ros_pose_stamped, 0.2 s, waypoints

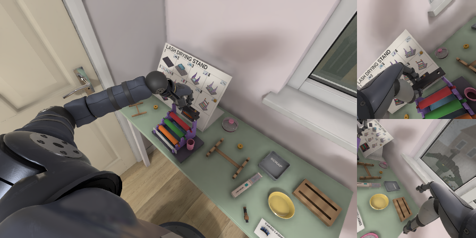R 378 -329 228, 32 12 -94, 88 32 34, 96, tips 15 -12 123, 24 105 125, 7 107 126, -10 40 65, -21 39 60. L 539 288 177, 8 1 -100, -96 26 -8, 17, tips 15 -31 124, 24 -63 125, 6 -63 125, -10 -42 56, -22 -42 51. Base. Head 33 51. Camera 114 41 703, 52 34 -78, 54 -84 0
right_pose: {position: {x: 0.3780, y: -0.3289, z: 0.2284}, orientation: {x: 0.565, y: 0.806, z: 0.142, w: 0.100}}
right_gripper: {position: 0.0960}
right_thumb: {thumb_x: 0.0153, thumb_y: -0.0121, thumb_z: 0.1230}
right_index: {index_x: 0.0241, index_y: 0.1050, index_z: 0.1246}
right_middle: {middle_x: 0.0066, middle_y: 0.1065, middle_z: 0.1256}
right_ring: {ring_x: -0.0096, ring_y: 0.0401, ring_z: 0.0655}
right_little: {little_x: -0.0215, little_y: 0.0390, little_z: 0.0596}
left_pose: {position: {x: 0.5386, y: 0.2884, z: 0.1773}, orientation: {x: -0.607, y: 0.794, z: -0.020, w: 0.037}}
left_gripper: {position: 0.0168}
left_thumb: {thumb_x: 0.0146, thumb_y: -0.0309, thumb_z: 0.1239}
left_index: {index_x: 0.0237, index_y: -0.0626, index_z: 0.1250}
left_middle: {middle_x: 0.0060, middle_y: -0.0629, middle_z: 0.1250}
left_ring: {ring_x: -0.0099, ring_y: -0.0422, ring_z: 0.0560}
left_little: {little_x: -0.0219, little_y: -0.0422, little_z: 0.0509}
base: {forward: 0.0000, left: 0.0000, turn_left: 0.000}
head: {pan: 0.575, tilt: 0.898}

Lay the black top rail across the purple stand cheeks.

right_pose: {position: {x: 0.3779, y: -0.3290, z: 0.2284}, orientation: {x: 0.565, y: 0.806, z: 0.143, w: 0.100}}
right_index: {index_x: 0.0241, index_y: 0.1059, index_z: 0.1242}
right_middle: {middle_x: 0.0066, middle_y: 0.1067, middle_z: 0.1256}
right_ring: {ring_x: -0.0096, ring_y: 0.0402, ring_z: 0.0654}
right_little: {little_x: -0.0209, little_y: 0.0390, little_z: 0.0592}
left_pose: {position: {x: 0.5393, y: 0.2901, z: 0.1749}, orientation: {x: -0.609, y: 0.792, z: -0.007, w: 0.052}}
left_gripper: {position: 0.0021}
left_thumb: {thumb_x: 0.0169, thumb_y: -0.0491, thumb_z: 0.1177}
left_index: {index_x: 0.0223, index_y: -0.0537, index_z: 0.1223}
left_middle: {middle_x: 0.0060, middle_y: -0.0541, middle_z: 0.1211}
left_ring: {ring_x: -0.0101, ring_y: -0.0424, ring_z: 0.0559}
left_little: {little_x: -0.0214, little_y: -0.0417, little_z: 0.0512}
head: {pan: 0.572, tilt: 0.899}
